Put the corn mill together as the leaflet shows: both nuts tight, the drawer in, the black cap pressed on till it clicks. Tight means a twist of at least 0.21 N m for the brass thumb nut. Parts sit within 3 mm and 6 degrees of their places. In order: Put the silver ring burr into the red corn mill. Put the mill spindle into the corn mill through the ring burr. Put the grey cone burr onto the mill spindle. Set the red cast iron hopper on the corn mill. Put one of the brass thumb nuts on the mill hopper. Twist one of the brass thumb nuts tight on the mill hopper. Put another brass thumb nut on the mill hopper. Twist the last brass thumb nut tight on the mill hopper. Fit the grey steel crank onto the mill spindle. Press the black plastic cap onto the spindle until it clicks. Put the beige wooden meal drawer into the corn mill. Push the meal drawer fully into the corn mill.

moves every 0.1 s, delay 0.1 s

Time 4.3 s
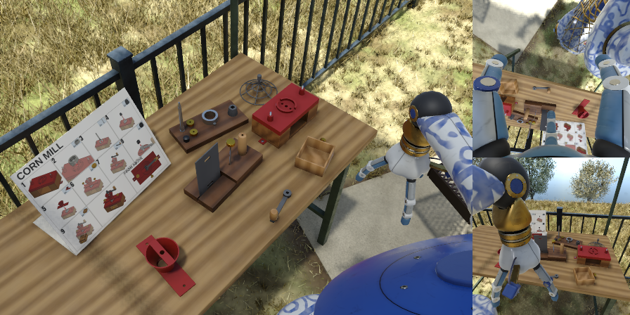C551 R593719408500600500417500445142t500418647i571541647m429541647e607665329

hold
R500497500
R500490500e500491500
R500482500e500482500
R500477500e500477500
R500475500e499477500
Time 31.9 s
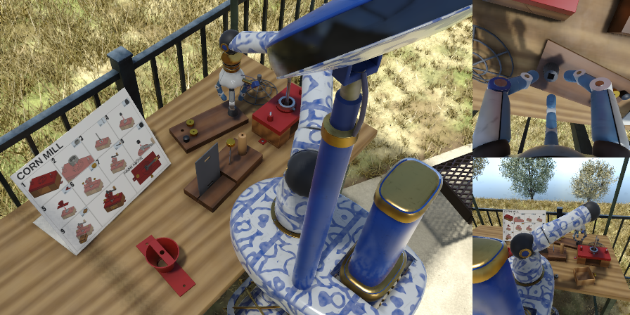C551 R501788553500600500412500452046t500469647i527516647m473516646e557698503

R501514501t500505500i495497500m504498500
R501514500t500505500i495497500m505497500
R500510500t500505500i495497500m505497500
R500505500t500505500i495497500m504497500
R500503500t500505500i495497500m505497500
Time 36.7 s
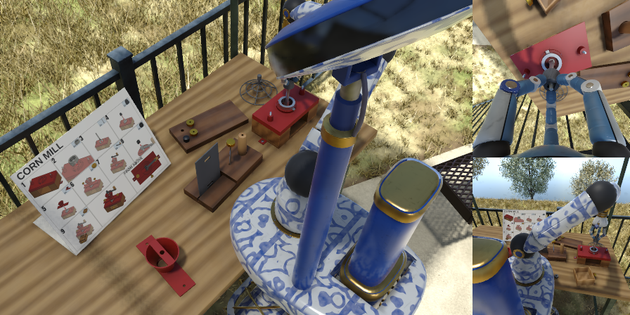C551 R548757545501600498400501501021t500482646i516509646m483509646e586675479

R499522500500472500500
R500522499500472500500
R500521499500474500500
R499518500500478500500i478488487m522490488
R499515500500486499500
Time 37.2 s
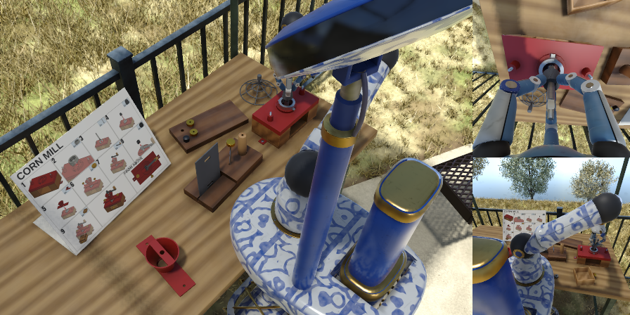C551 R548769545502600499412501453021t500482646i516509646m483509646e590683483

R500512499501494499500
R500511499501498500500
R500509500
R500506500
hold
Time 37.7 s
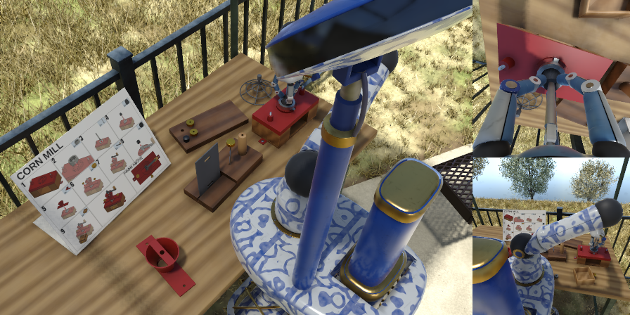C551 R547775545502600500416502445021t500482646i516509646m483510646e591686484

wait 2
R500501500t500512494i483491491m517492491
Rt500504498i494497497m506497497
Rt500499500i501500500m499500500
R500499500t500499500i501500500m499501500
R500492500t500498500i501501500m499501500
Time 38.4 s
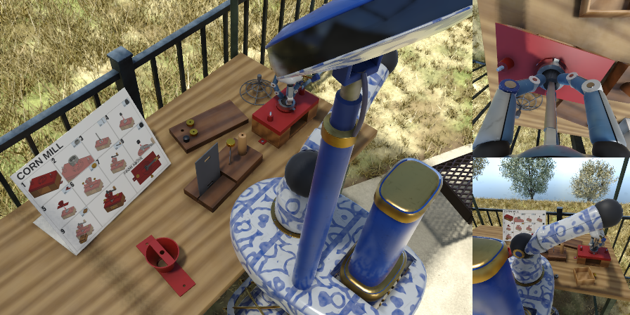C551 R547775545502600500416502445025t500481646i518510647m482510647e591686484

R500483500t500496500i503502500m497502500
R500470500t500491500i508505500m492504500e496484493
R500459500t500486500i512507500m488507500
R499452500t500483500i515509500m485509500
R498449497t500482500i516509500m484509500
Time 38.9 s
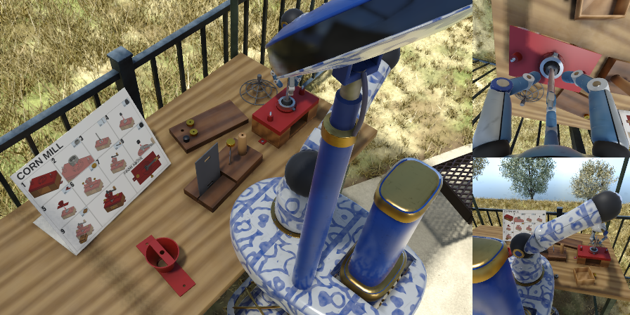C551 R547758545502600501416502445051t500466647i529517647m471517647e589677479

R490457485499501500500t500482500i516509500m483509500
R481470471499502500500t500482500i516509500m483509500
R474485462499503501500t500482500i516510500m483510500
R471496457499504501500t500482500i517510500m484510500
R470502455499504501500t500486500i513508500m488507500
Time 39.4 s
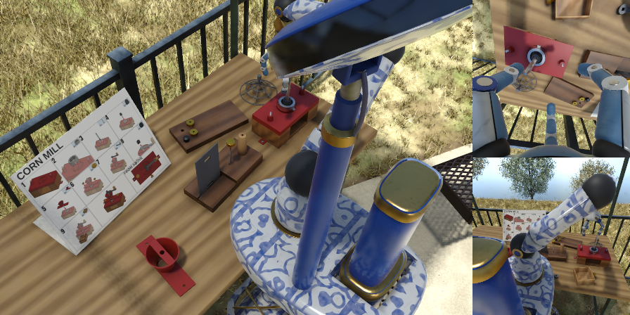C551 R537745530502600500414502449108t500437647i553531647m446531647e587666470

R470503454500503500500i508504499
R470502454499503501500
R469502454499503501500
R469503454499503501500
R469503454499503501500
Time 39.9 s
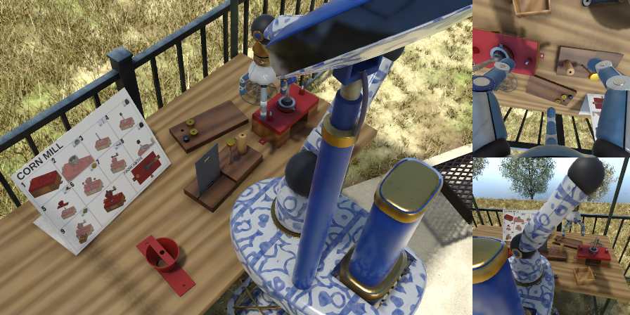C551 R521746506502600501411502454125t500429647i561535647m439535647e581656461

R470502454499503501500
R470502454499503501500
R469502454499504501500
R469502454499504501500
R469502454499503501500
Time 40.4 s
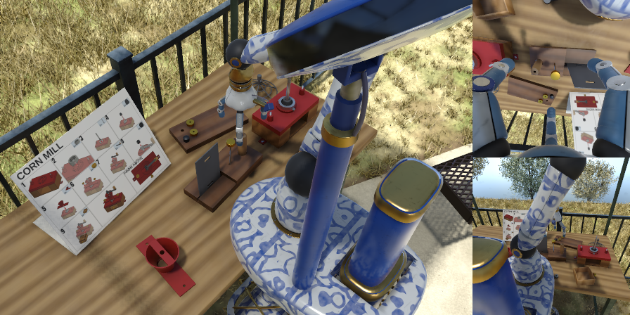C551 R504747482502600501409502460125t500429647i561535647m439535647e570648454

R469502453499503502500
R469502453499503502500e477492491
R470502454499503501500e474492490
R469502454499503501500
R469502453499503501500
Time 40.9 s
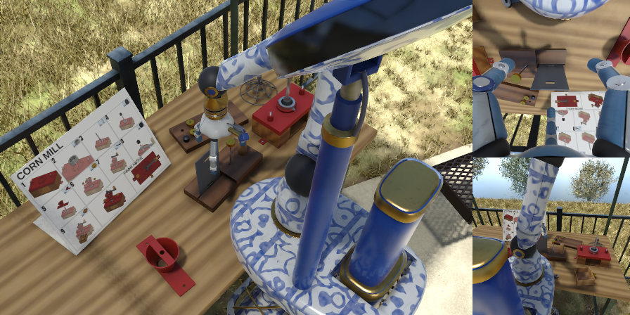C551 R488749458502600501406502465125t500429647i561535646m439535647e554642446

R469502453499503502500
R469502454499503502500
R470501454498503501500
R469501453499503501500
R469502454499503502500e470506432
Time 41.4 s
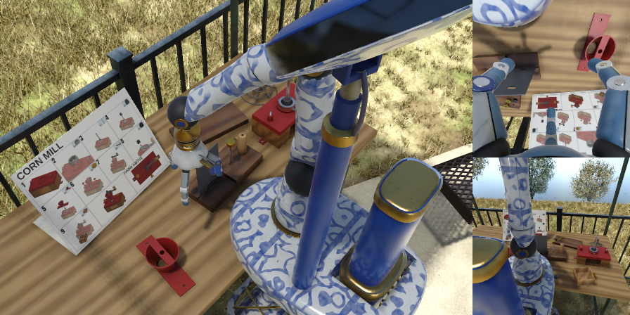C551 R473750436502600501405502470125t500429647i561535646m439535647e539639429

R470505455499503502500
R471512456499503501500
R473521459499503501500
R476532465
R481540471498501501500e469523467
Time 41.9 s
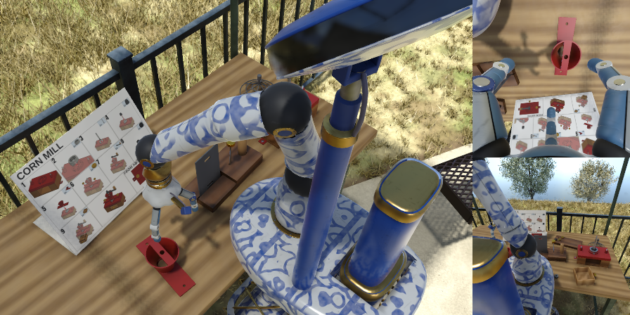C551 R458757414501600502403502476125t500429647i561535646m439535647e523645399

R487546481498501501500
R492547489499501502500
R496539496
R499527499
R500513500
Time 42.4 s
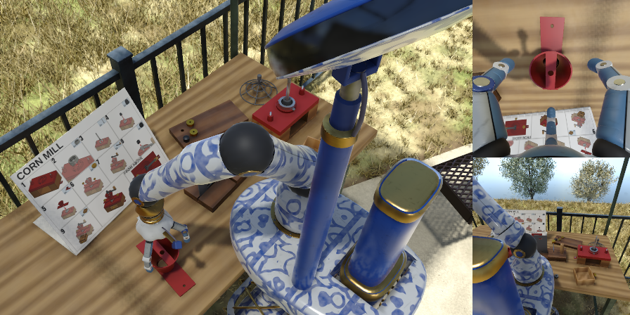C551 R453780406501600501403501477125t500429647i561535646m439535647e506658386

hold
hold
hold
R500507501t500504500i497499500m501499500
R501515502t500509500i492496500m506497500
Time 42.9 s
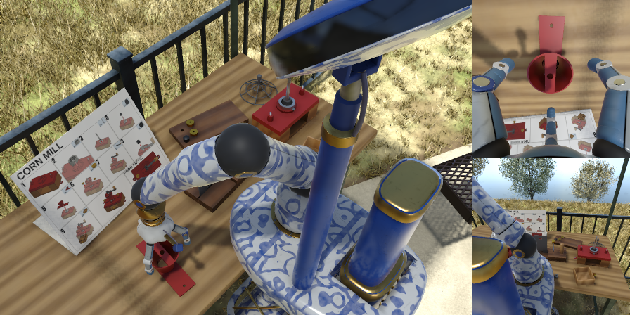C551 R453781406500600500403500477125t500429647i561535646m439535647e505659386

R500518503t500512500i489494500m509495500e488510496
R500517502t500509500i489494500m509495500
R500513500t500506500i489494500m509495500
R500508500t500504500i489494500m509495500
Rt500504500i489494500m510495500
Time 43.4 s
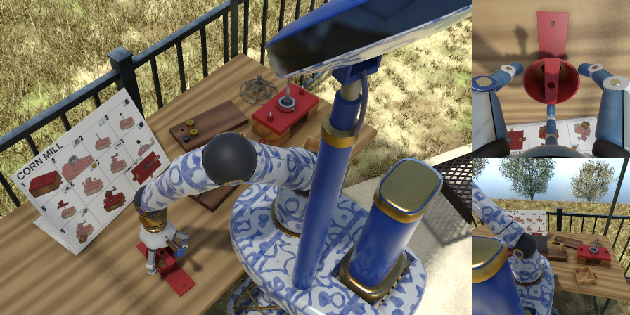C551 R453790407500600500403500477096t500443647i546527646m451528647e500663385

Rt500506500i501500500m510494500
Rt500508500i502501500m499500500
Rt500509500
Rt500501500i491495500m507496499
Rt500510499i478487497m523487496
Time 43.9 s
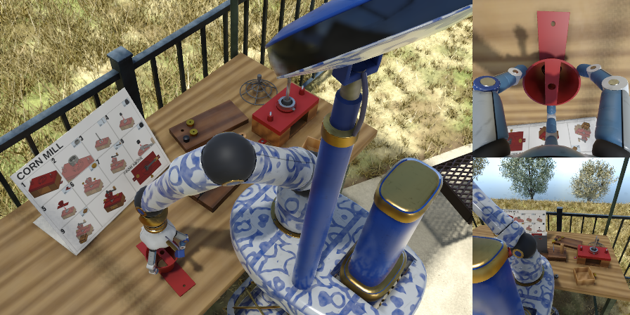C551 R453790407500600500403500477088t500449647i545526647m454527647e499663385

Rt500521496i466481490m535480489
Rt500525495i465481489m537479488
R501493500t500525495m535480488
R500483500i465483489
R500470500
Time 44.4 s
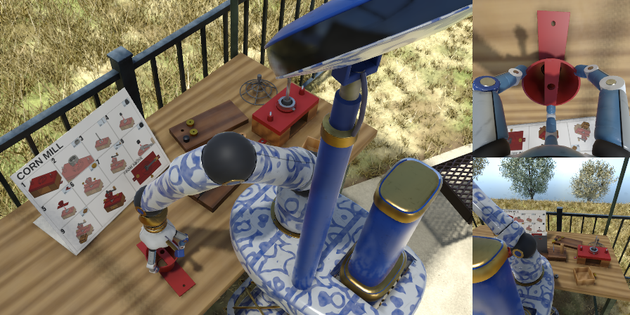C551 R453788407500600500403500477083t500450646i542524647m457524646e501662386

R501456501
R503448503500501500500
R504445505e533478511
R506446510500503499500e533480514
R510447515501505499500
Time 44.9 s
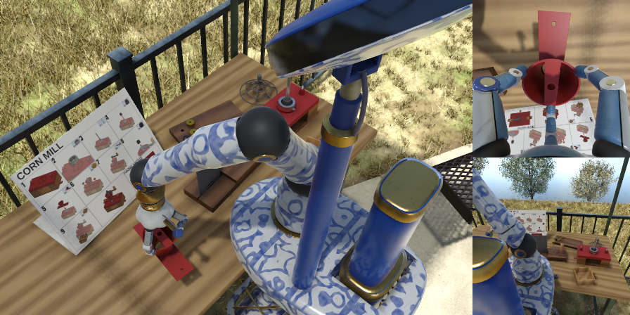C551 R454765409499600500402499478083t500450646i542525647m457524646e514652390

R515451523501507500500
R518456528500508500500
R519466529500509499500
R520475529500509498500e525488554
R521482529500509498500e524493582
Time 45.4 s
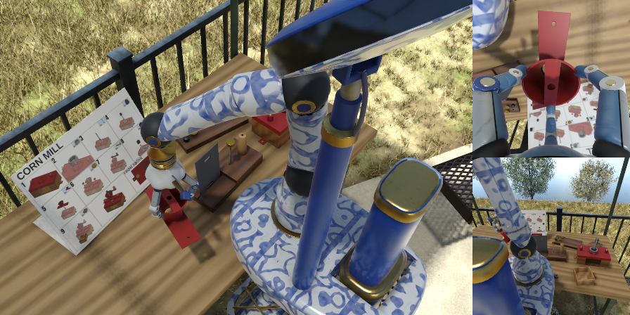C551 R463743421499600500400499492083t500450646i542525647m457524646e532641408

R524484536500511499500e528501593
R526481545501513501500e537509576
R530485545501514500500e539512551
R531489544501514499500e539512533
R531490546501514499500e538512523
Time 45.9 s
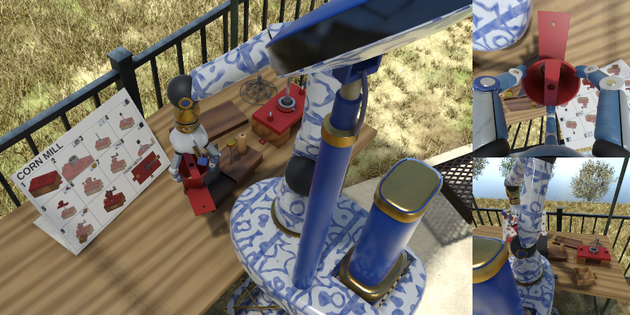C551 R478735444500600500401500516083t500450646i542525647m457524646e554644450

R531490547501514499500e537512515
R531490545500514499500e535511509
R531490545500514499500e532511504
R530489546501514499500e529509500
R531489547501515499500e525508498
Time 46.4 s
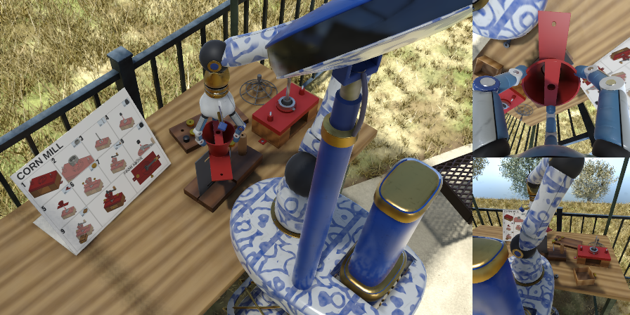C551 R495730468500600499408500540083t500450646i542525647m457524646e573650456

R531490546501514499500e521507496
R531490546501514500500e517506495
R531490546501514500500e513504496
R531490546501514499500e509503497
R531489546501514499500e505503499
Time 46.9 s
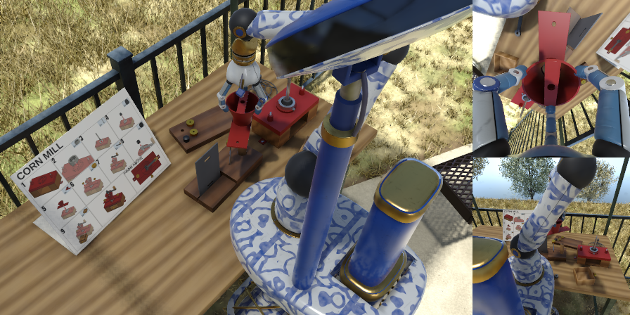C551 R512726492499600499422500562083t500450646i542525647m457524646e582654455

R530489546501514499500e503502501
R531489545501514499500e501502504
R530489546501514499500e499503507
R531489546501514499500m536481489
R531490546501514499500
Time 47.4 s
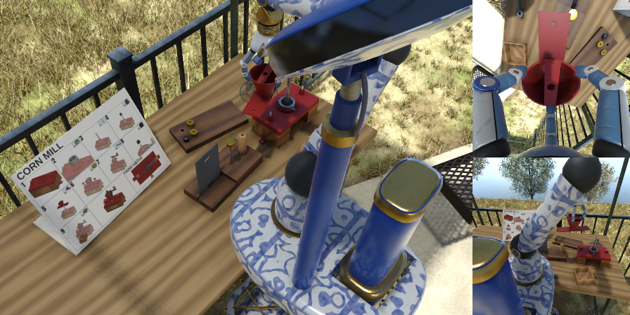C551 R528721517500600499440501580083t500450646i542525647m457524646e583656458

R530489546502514500500
R530490546502514500500
R530496545501514499500
R527506542501513499500
R520523531502509499500
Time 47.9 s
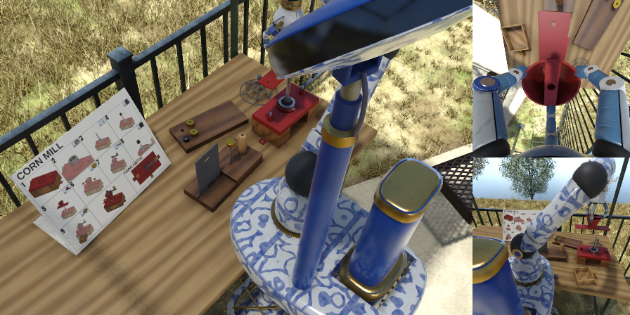C551 R544720540499600498462501593083t500451646i542525647m457525647e582663470

R513536519502506499500
R506539509
R501535503
R499532500
R500529499
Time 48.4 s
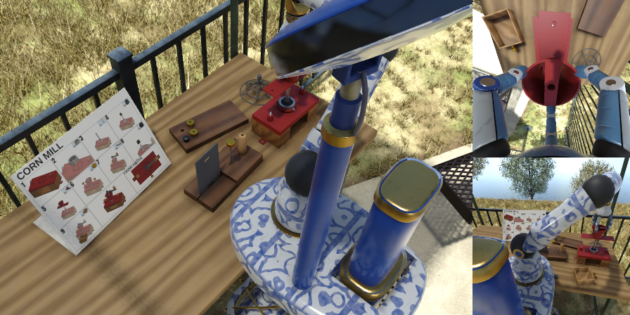C551 R548740546500600500468500595082t500451646i542525647m457525647e585670475

R500526499
R499519499
R499509499
R500501500
hold
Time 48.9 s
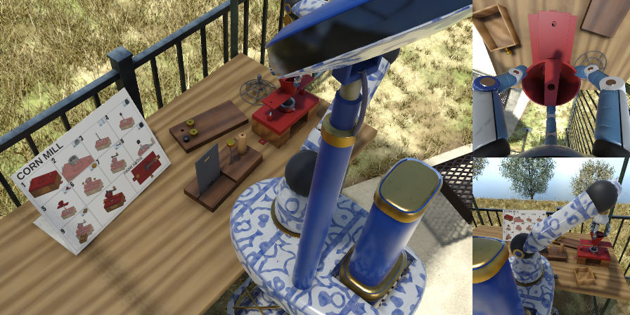C551 R547750545500600500468500595082t500451646i542525647m457525647e587672477

Rt499523496i467483489m537481488
hold
hold
R499497499
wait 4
R499499500500498500500
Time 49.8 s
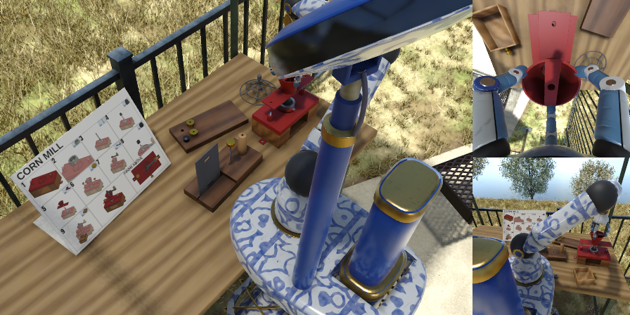C551 R547750545500600500468500595083t500451646i542525647m457525647e587672476

R499500500500497500500
R499502500
R500503500
R500503499
R500503499
